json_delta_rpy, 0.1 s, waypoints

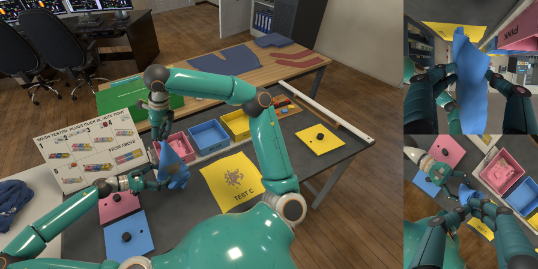R 436 27 354, 13 14 -98, 70 -72 -1, 0, tips 0 -7 144, 12 6 145, -12 7 146. L 425 61 163, 1 -95 -31, 100 2 0, 48, tips 0 33 145, 12 -32 146, -12 -32 146. Base. Camera -85 67 850, 66 -24 -71, -42 -90 -9

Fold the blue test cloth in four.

{"right": {"position": {"x": 0.8, "y": 0.8, "z": 0.1}, "rotation": {"roll": 0.1, "pitch": -0.6, "yaw": 0.6}, "thumb": {"thumb_x": 0.0, "thumb_y": 5.3, "thumb_z": -2.9}, "index": {"index_x": 0.0, "index_y": -4.8, "index_z": -2.2}, "middle": {"middle_x": 0.0, "middle_y": -5.9, "middle_z": -2.4}}, "left": {"position": {"x": -0.3, "y": 0.4, "z": 1.0}, "rotation": {"roll": 0.7, "pitch": 0.1, "yaw": 0.0}, "grip": 0.28, "thumb": {"thumb_x": 0.0, "thumb_y": -5.2, "thumb_z": -0.6}, "index": {"index_x": 0.0, "index_y": 7.0, "index_z": -0.5}, "middle": {"middle_x": 0.0, "middle_y": 7.0, "middle_z": -0.5}}, "base": {"forward": 0.0, "left": 0.1, "turn_left": 0.0}}
